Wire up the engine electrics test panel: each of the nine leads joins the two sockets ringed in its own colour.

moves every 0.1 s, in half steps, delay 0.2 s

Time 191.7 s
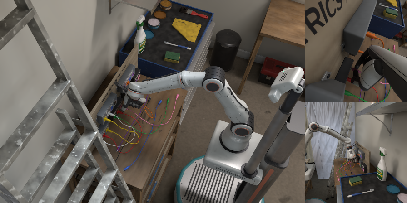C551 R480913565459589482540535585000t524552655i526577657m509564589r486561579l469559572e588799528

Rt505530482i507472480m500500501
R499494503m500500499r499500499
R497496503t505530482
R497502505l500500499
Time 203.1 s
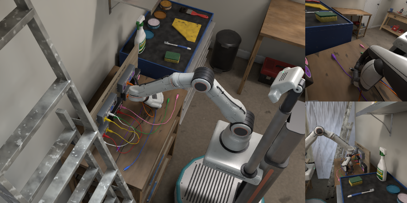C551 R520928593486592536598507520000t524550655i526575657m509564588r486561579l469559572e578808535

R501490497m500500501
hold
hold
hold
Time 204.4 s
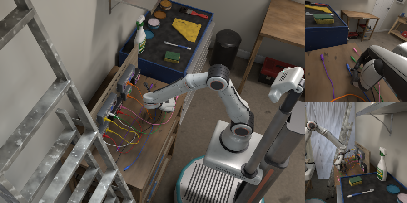C551 R537923578479592532590505543000t525549655i527574656m509564589r485561579l469559572e598792524

R497438442508460485500
R479424454509462482500
R463414463513462481500
R449410472516462483500
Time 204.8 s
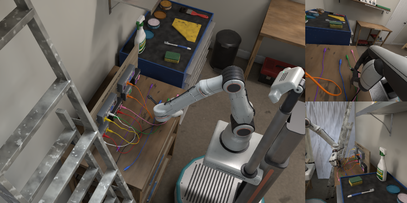C551 R539911563478593531572494569000t525549655i527574656m509564589r485561579l469559572e610787517

R431412488517464482500
R414416508518468484500
R401432531515476487500
R396450549512484490500
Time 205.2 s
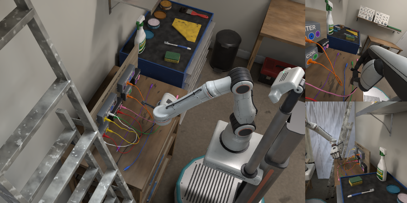C551 R527893559482592536548477584000t525549655i527574656m509564589r485561579l469559572e612786515

R400470554510490493500
R414484546507494496500
R433492533
R455498524503498503500
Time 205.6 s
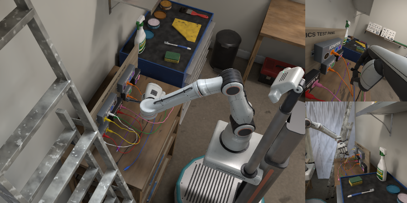C551 R507883568486590540536467587000t525549655i527574656m509564589r485561579l469559572e599791516

R477498513
R490498507
Rt501509497i502490494
R499498503t501505498i501493496
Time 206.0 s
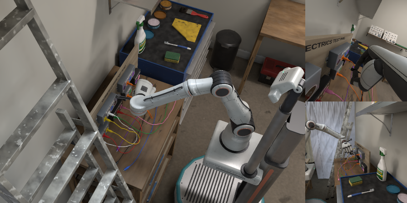C551 R498883572485590541536466587000t525549655i527574656m509564589r485561579l469559572e594794517

R501498502t501504499i501495497
hold
hold
hold
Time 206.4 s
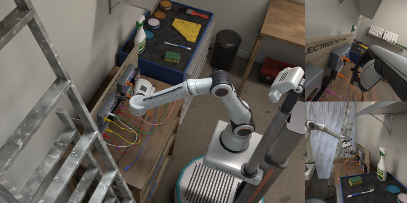C551 R497883572485590542536466587000t525548655i527574657m509564589r485561579l469559572e593794517

hold
hold
R485494511501498502500
R469492520503496503500
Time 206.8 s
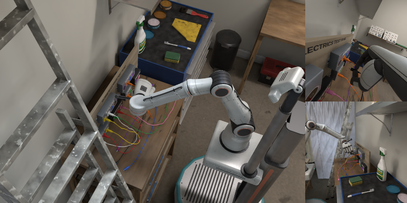C551 R497883573484590542536466587000t525548655i527574657m509564589r485561579l469559572e593794517

R467494521503496503500
R471496515t500506498i501493496
R478496511t500505498i501494496
R484496509
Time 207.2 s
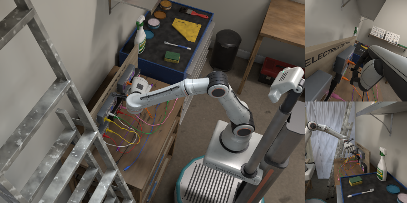C551 R489882577482589543534465587000t525548655i527574657m509564589r485561579l469559572e589797518

R489498505
R491498505
R495498504
Rt501505498
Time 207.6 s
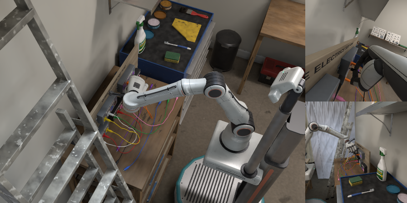C551 R487882578482589543534465587000t525549655i527574657m509564589r485561579l469559572e587799518

Rt502506498i502493495
Rt502508497i502491494
Rt502509497i502490494
Rt502513495i502487492m500500501r500500501
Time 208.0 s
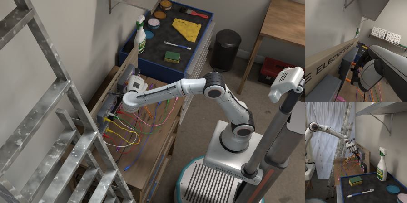C551 R486882578482589543534465587000t524549655i527574656m509564589r485561579l469559572e587799518

R500496500t504522489i505479485m500499502r500499501l501499501
R498494501t505528485i506474480
R497494499i505473479m499500500
R500494500t506530484i507471478m500501499r500501499l500501500
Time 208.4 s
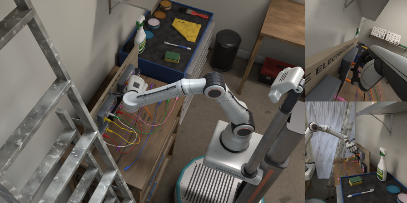C551 R486882578482589543534465587000t524549655i527575657m509563590r485560580l469559573e587799518

R501498504
R502502508l500501499
R502502508
R502502506
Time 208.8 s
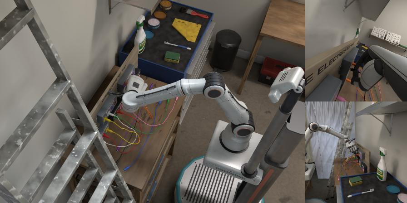C551 R486882578482589543534465587000t524549655i526574657m509564589r486561580l468560572e586799519

R499500504
R497498503500504500500
R494498502
R491498505501504502500
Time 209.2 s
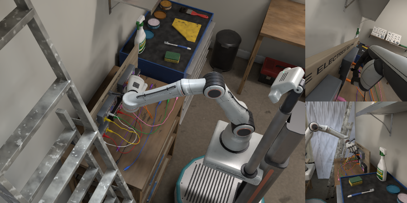C551 R486882578482589543535465587000t524549655i526574657m509564589r486561580l468560572e586799519

R485496507
R484496509
R490498507
Rt505530483i506472479
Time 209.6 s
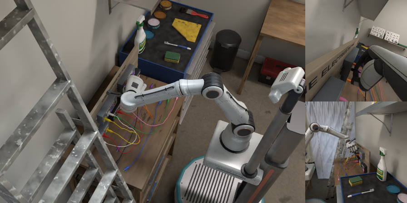C551 R484882578483588543537465586000t523550655i526574658m509564589r486561580l468560572e584801519

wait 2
R495496506t503516492i503485490
R501496504t501500500i500499500
R503496501t500499500i499501500
R506496500t500498500i499502500
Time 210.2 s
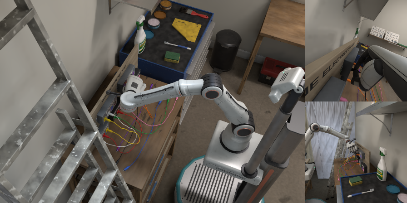C551 R484882578482588543537465586000t523550655i527575658m509564589r486561580l468560572e584800519

R511492496t500498500i499502500
R518484490t500497500i500503500
R528478481t501493499i499511499m500498504r500497504l501498504
R543478476t501500500i500505499m500499505r500496505
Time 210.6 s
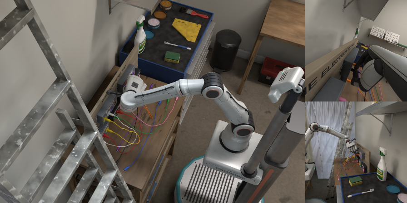C551 R485881578482588543537465586002t523548655i526577658m509564589r486561580l468560572e586799518

R564486476498504501500t501497500i499508499m500497511r500497510l501497508
R580500481494508502500t501507500i501495500m499499513r500499511l501498510
R590530499492518507500t500509500
R594558519488526510500t500508500i500494500
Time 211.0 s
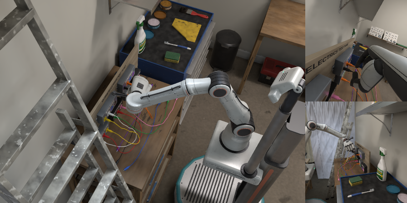C551 R496878573482588543538466586008t524544655i525585657m509561598r486557587l469557579e596793517

R598576532486530510500i500494500r500500501
R599578536487532512500t500503500i500494500
R599578534487532512500i501494499
R601578534488532514500t500504500
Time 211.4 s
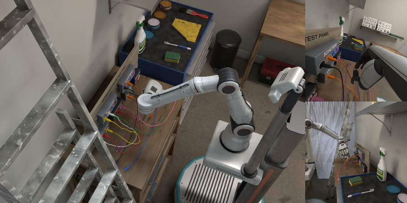C551 R516891576482590539556477580000t524553655i526578658m509561605r486557594l469556585e602790519

R601580534490532514500t500504499
R598578532490532514500t500499500i499505500
R584566528491528513500t500492500i498510500
R572554524495524512500t500486502i498515499
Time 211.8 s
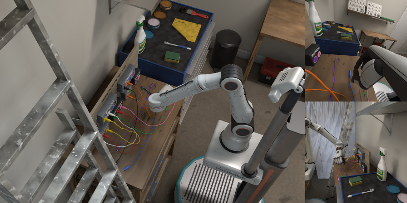C551 R539911584480591536577492563000t524556655i527576657m508561605r486557594l469556585e606789523

R553540517496518508500t500486500i499515500
R535526512497512503500
R518512505498506501500t500495499
Ri499501500
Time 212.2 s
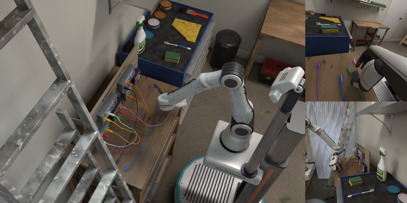C551 R550920588478590536585500553013t524542656i525592657m508562606r486557594l469556585e606788526

R502498499
hold
hold
hold
R500500500
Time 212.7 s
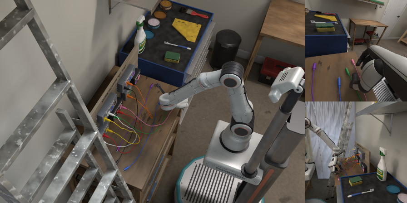C551 R552921589478591536586500552018t524539655i524594657m508562606r486557594l469556585e606789526

hold
hold
hold
R492512515
R482528531t500501500
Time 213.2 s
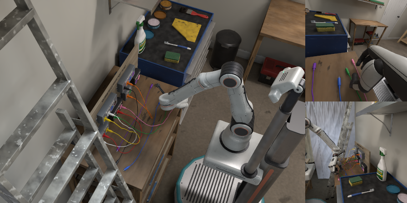C551 R552921589478591536586500552018t524539655i524594657m508562606r486557594l469556585e606789526

R478540536
R479544534
R488538521
R495530510
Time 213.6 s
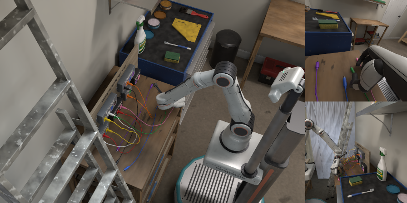C551 R547930596479591536586500551017t524540655i524594657m508562606r486557594l469556585e597794531

R501514502
Rt500501500i500497500
Rt500503501i500496501
hold
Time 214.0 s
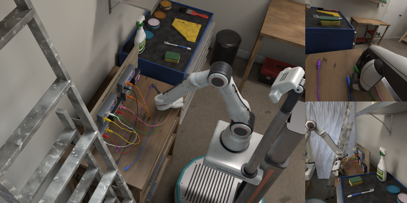C551 R546932597478591536586500552016t524540654i525594656m508562606r486557594l469556585e594795532

Rt500503501i500496501
Ri500496501
Rt499503501i500496501
Ri500496501
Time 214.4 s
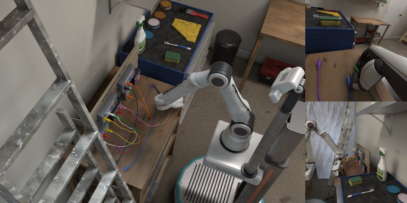C551 R546932597478591536586500552011t525543654i525589656m508561605r486557594l469556585e595795532

Rt499503501i500496501
Rt499503501i500496501
Rt499504500i500496500
Ri500496500
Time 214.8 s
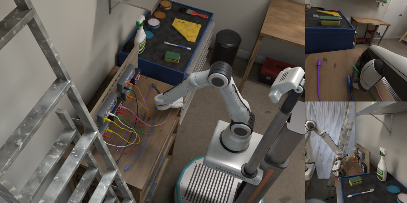C551 R546932597478591536586500552007t525545654i526585656m508561605r486557594l469556585e595795532

Rt499504500i500496500
Ri500496501
Rt498504501i500496501
Rt499499501i500501501
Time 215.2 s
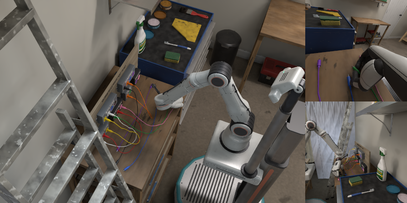C551 R546932597478591536586500552002t526548654i526581656m508561605r486557594l469556585e594795532

Rt499503499i500497498m500501498r500500498l501500498
Rt500507497i501493496m500500496r500500496l501500496
Rt500510496i502490495m500500495r500500496
Rm500500495r500500496l501501496
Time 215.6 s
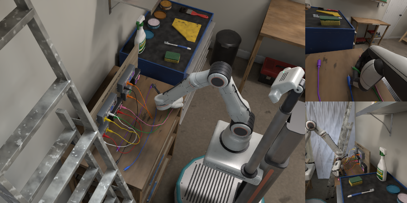C551 R546932597478591536586500552000t526550653i526579655m509562603r486557592l470556583e594795532

Rt499509498i501492497m500500495r500500496l501501496
Rt500509498m500500496r500501496
Rm500500496r500501496l500501497
Rt500509497m500500496r500501496l500501497
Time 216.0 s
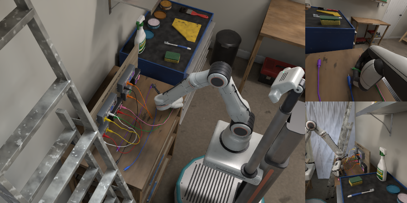C551 R546932597478591536586500552000t526551653i526577655m509562596r486558586l470557578e594795532

Rm500500496r500501496l500501497
Rm500500496r500501496l500501497
hold
R506502498500500500500m500501497r499502498l500501498
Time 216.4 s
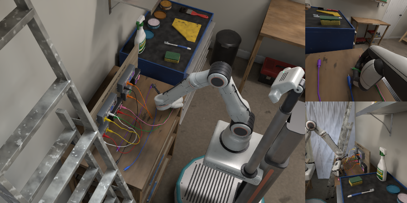C551 R546932597478591536586500552000t526551653i526577655m509562591r486559582l469558574e594795532

R508480491
R506452486499494503500m500502499r499502498
R490424482494482506500t501511496i502490495
R474414485486470510500
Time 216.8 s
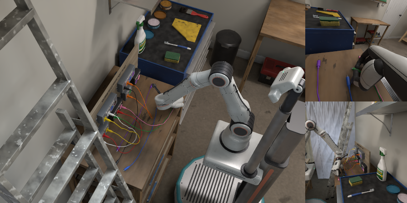C551 R546928595477591536585501553000t525552653i526578655m509563589r486560580l469559573e599792530

R459420490483464512500
R452430494481460512500
R445442492478458511500t501507497i501492497m500500499
R437458492478458511500t501506498i501493498
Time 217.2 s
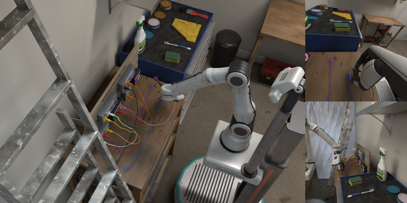C551 R537911592463591517568515572000t525552654i526578656m509564589r485561579l469559572e617785525

R420488491480460508500t501507497i501492497
R407520491481464506500t502509496i502491495
R403536497487474504500t502510495i502491494m500500501
R409536505491482505500t502511495i502490494
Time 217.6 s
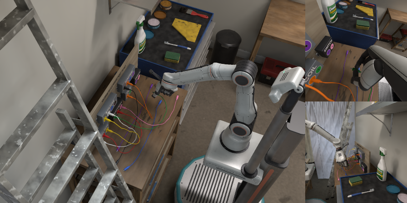C551 R520908588457590491544530585000t525552654i526577657m509564588r485561579l469559572e616785528

R432524511
R456512514499498503500t501512495i502489494
R478504509
R490502503
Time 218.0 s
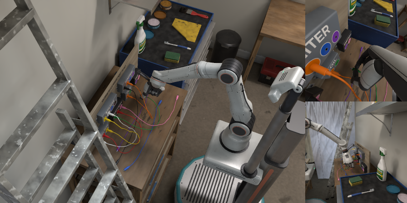C551 R505913590457589483536534587000t525552654i526577656m509564589r485561579l469559572e604790533

R498498501t502510495i502490495
R500498500t501507497i501493497m500500499r500501499
Rt501505498i501495498
Ri501495497
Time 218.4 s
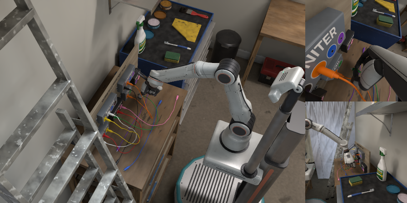C551 R503913590456588484536534587000t525552654i526577657m509564589r486561579l469559572e603791534

hold
Rm500500501
hold
hold
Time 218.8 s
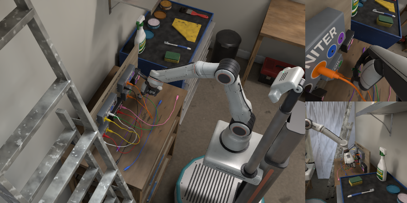C551 R503913590456588484536534587000t525552655i526577657m509564589r486561579l469559572e603791534

hold
R504498499
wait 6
R482498510498500501500
R464496518
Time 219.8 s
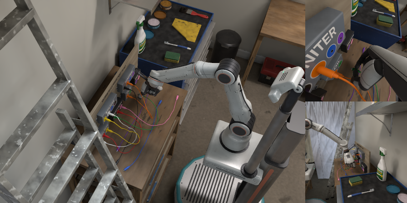C551 R503913590456588484536534587000t525552655i526577657m509564589r486561579l469559572e603791534

R460498519
R467498514t502507497i501494497
R476496512t502508496i501492496
R483496507t502507497i501494497
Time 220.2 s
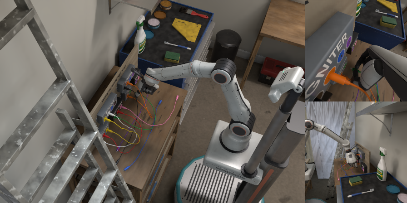C551 R496913593456588483536535587000t525552655i526577657m509564589r486561579l469559572e597795536

R487498506t501506497i501495497
R491500505
R495498504
Ri501495498
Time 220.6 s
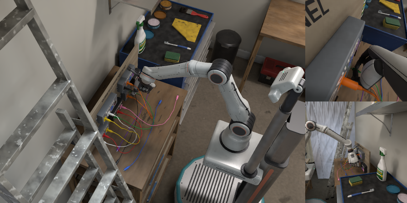C551 R492913595456588483536535587000t525552654i526578657m509564589r486561579l469559572e595796538

Rt502507497i501494497
Rt502508496i501492496
Rt503510496i502491496
Rt503516492i503485491m500500502r500500501l501500501
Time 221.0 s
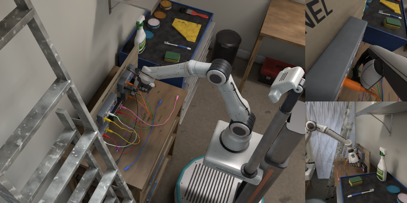C551 R492913595456588483536535587000t525552654i526578657m509564589r486561579l469559572e594796538

R499494503t505525486i505477485r500499502
R499492503t505530482i506474481m500500501r500500501
Ri506473481m500500499
R499496503r499501499l500500499
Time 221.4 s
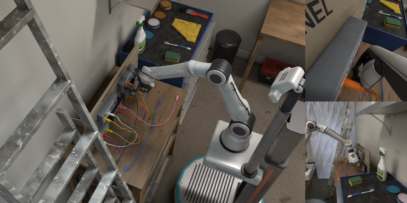C551 R492913595456588483536535587000t525552655i526577657m509564591r486560581l469559573e594796538

R499500503
R499504503
hold
R499500503500502500500
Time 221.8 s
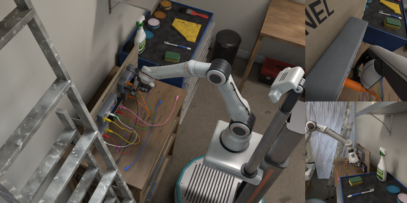C551 R491913595456588483536535587000t525552655i526577657m509564589r485561580l469559572e594797538

R497498503499504498500
R495496504499504498500
R491494505
R488494508500502500500
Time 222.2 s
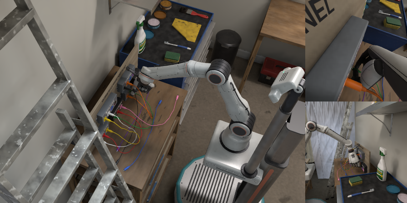C551 R491913595456588483537535586000t525552655i526577657m509564589r485561580l469559572e593797538

R484496509
R486496509
Rt505529482i506472480r500500499
hold
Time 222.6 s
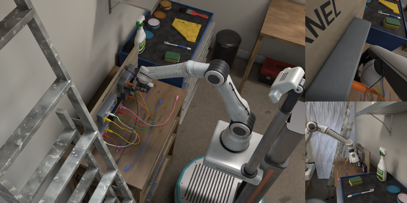C551 R490913596457589484539534586000t524553655i526577657m509564589r485561580l469559572e592798538

hold
R493496504500500500500t504521489i504480487
R499496503t501506497i501493497
R503496501t500499500i500501500
R506496500t500498500
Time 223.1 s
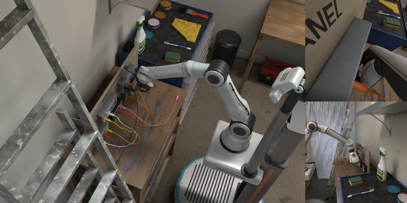C551 R490913596457589484539534585000t523553655i526577657m509564589r485561579l469559572e592798538

R510490499t500498500i500502500
R520484498t500497500i499503500
R536478495t501494500i499508500m500499503r500499502l500499502
R551474488t501495500i499508499m500499508r500498506l501498505
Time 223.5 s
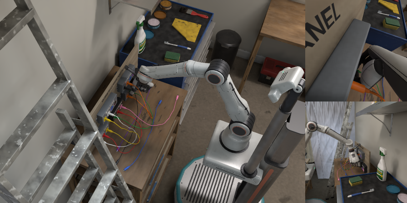C551 R491912596457589484539534586000t523550655i526579657m509564589r485561579l469559572e594796537

R566472475t501498500m500498510r500498505l502496506
R577470459t501501500i500501500m500499510r500498509l501498507
R584466439t501500500i500501500m500500507r500500505
R585460421m500500503r500501505l500500504
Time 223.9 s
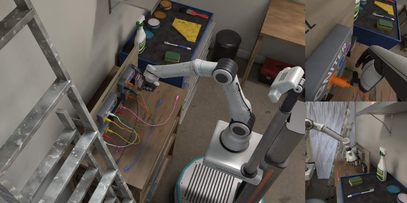C551 R503906592456589484539534586008t524546655i525587657m509562598r486559585l469556577e607789532

R585456409m500500503r500500503
R586456404l501500502
R582458399499498498500r500499502l501500502
R574460393499494498500m500501501r500499502l501500502
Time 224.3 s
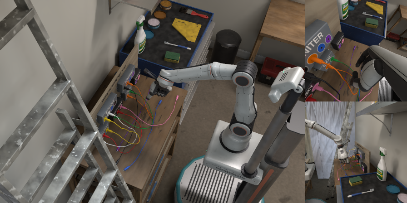C551 R521898575456588485539534586008t525546655i525588657m509561604r486558591l469556582e629783521

R552464383501486497500
R529472376505480496500t500499500i500501500
R500480370509472495500
R474488370510466497500
